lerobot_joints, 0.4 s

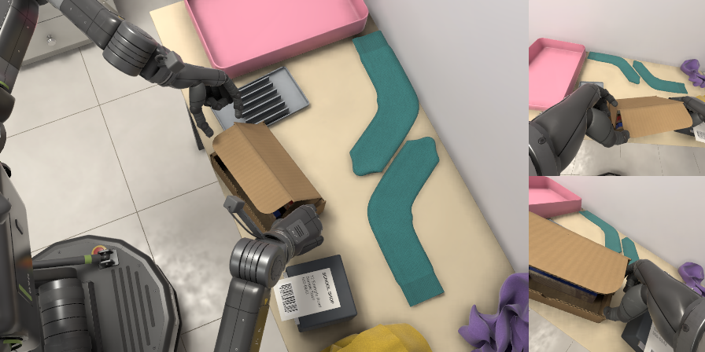R joints 83 29 -66 97 57 -69 49, 584 -23 88, -2 26 -97, 95 31 6, 39, tips 16 10 125, 15 85 126, 6 44 74, -10 40 66, -22 40 59. L joints 110 66 -84 125 74 -65 110, 499 172 195, 16 -67 -73, -87 -45 22, 36, tips 15 -11 124, 15 -82 125, 7 -43 75, -10 -40 66, -21 -39 59. Torso joints 173. Base. Camera 456 -319 1206, 8 34 -94, 97 -24 0
{"right_j1.pos": 82.7, "right_j2.pos": 29.4, "right_j3.pos": -65.6, "right_j4.pos": 97.1, "right_j5.pos": 57.2, "right_j6.pos": -68.6, "right_j7.pos": 49.5, "right_grip.pos": 41, "right_thumb_x.pos": 15.8, "right_thumb_y.pos": 10.3, "right_thumb_z.pos": 124.5, "right_index_x.pos": 14.8, "right_index_y.pos": 85.1, "right_index_z.pos": 125.5, "right_middle_x.pos": 6.2, "right_middle_y.pos": 43.7, "right_middle_z.pos": 73.9, "right_ring_x.pos": -9.9, "right_ring_y.pos": 39.9, "right_ring_z.pos": 65.7, "right_little_x.pos": -21.6, "right_little_y.pos": 39.6, "right_little_z.pos": 59.0, "left_j1.pos": 110.5, "left_j2.pos": 65.9, "left_j3.pos": -84.0, "left_j4.pos": 125.3, "left_j5.pos": 73.7, "left_j6.pos": -65.5, "left_j7.pos": 110.3, "left_grip.pos": 38, "left_thumb_x.pos": 14.9, "left_thumb_y.pos": -11.3, "left_thumb_z.pos": 124.0, "left_index_x.pos": 14.7, "left_index_y.pos": -81.8, "left_index_z.pos": 125.3, "left_middle_x.pos": 6.6, "left_middle_y.pos": -43.3, "left_middle_z.pos": 74.8, "left_ring_x.pos": -10.1, "left_ring_y.pos": -40.4, "left_ring_z.pos": 66.1, "left_little_x.pos": -21.2, "left_little_y.pos": -38.8, "left_little_z.pos": 59.4, "t1.pos": 173.4, "forward.pos": 0.0, "left.pos": 0.0, "turn_left.pos": 0.0}

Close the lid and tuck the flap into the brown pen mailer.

{"right_j1.pos": 82.0, "right_j2.pos": 28.4, "right_j3.pos": -66.8, "right_j4.pos": 93.1, "right_j5.pos": 62.2, "right_j6.pos": -66.4, "right_j7.pos": 40.5, "right_grip.pos": 42, "right_thumb_x.pos": 20.3, "right_thumb_y.pos": 9.3, "right_thumb_z.pos": 124.4, "right_index_x.pos": 14.1, "right_index_y.pos": 84.9, "right_index_z.pos": 125.6, "right_middle_x.pos": 6.2, "right_middle_y.pos": 43.7, "right_middle_z.pos": 73.1, "right_ring_x.pos": -9.9, "right_ring_y.pos": 39.9, "right_ring_z.pos": 65.7, "right_little_x.pos": -21.2, "right_little_y.pos": 39.6, "right_little_z.pos": 58.6, "left_j1.pos": 110.2, "left_j2.pos": 61.6, "left_j3.pos": -83.8, "left_j4.pos": 124.6, "left_j5.pos": 71.5, "left_j6.pos": -67.1, "left_j7.pos": 114.4, "left_grip.pos": 37, "left_thumb_x.pos": 15.2, "left_thumb_y.pos": -11.3, "left_thumb_z.pos": 124.8, "left_index_x.pos": 14.6, "left_index_y.pos": -82.1, "left_index_z.pos": 125.3, "left_middle_x.pos": 6.6, "left_middle_y.pos": -43.3, "left_middle_z.pos": 74.8, "left_ring_x.pos": -10.2, "left_ring_y.pos": -40.4, "left_ring_z.pos": 66.2, "left_little_x.pos": -20.6, "left_little_y.pos": -38.9, "left_little_z.pos": 59.6, "t1.pos": 172.3, "forward.pos": 0.1, "left.pos": -0.2, "turn_left.pos": 0.0}
